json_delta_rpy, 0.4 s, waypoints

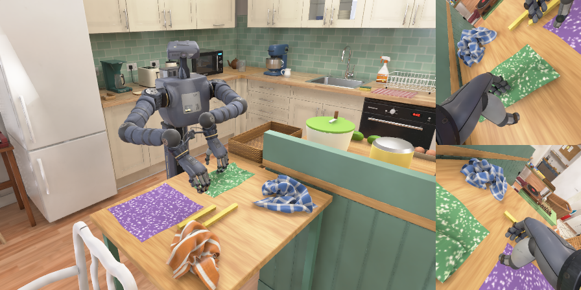R 691 -325 69, -2 5 -100, 93 36 0, 42, tips 15 19 124, 21 75 126, 4 75 125, -13 76 122, -28 78 109. L 555 -161 46, -25 -5 -97, -95 -15 26, 60, tips 15 -10 124, 21 -85 126, 3 -84 125, -13 -84 122, -28 -86 109. Base. Camera 1550 -850 679, -74 54 -40, 59 81 -2

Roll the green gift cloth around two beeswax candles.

{"right": {"position": {"x": 0.0, "y": -0.1, "z": -0.1}, "rotation": {"roll": -0.1, "pitch": 0.0, "yaw": 0.0}, "grip": 0.44, "thumb": {"thumb_x": 0.1, "thumb_y": 0.1, "thumb_z": 0.0}, "index": {"index_x": 0.0, "index_y": 0.1, "index_z": 0.0}, "middle": {"middle_x": 0.0, "middle_y": 0.5, "middle_z": -0.1}, "ring": {"ring_x": 0.0, "ring_y": 0.1, "ring_z": 0.0}, "little": {"little_x": 0.1, "little_y": 0.2, "little_z": 0.0}}, "left": {"position": {"x": -10.0, "y": -1.4, "z": -0.7}, "rotation": {"roll": 0.0, "pitch": 0.1, "yaw": 0.0}, "thumb": {"thumb_x": 0.1, "thumb_y": -0.1, "thumb_z": 0.0}, "index": {"index_x": 0.0, "index_y": 0.7, "index_z": -0.2}, "middle": {"middle_x": 1.0, "middle_y": 0.0, "middle_z": 0.0}, "ring": {"ring_x": 0.1, "ring_y": -0.3, "ring_z": -0.1}, "little": {"little_x": 0.2, "little_y": 0.7, "little_z": 0.6}}}
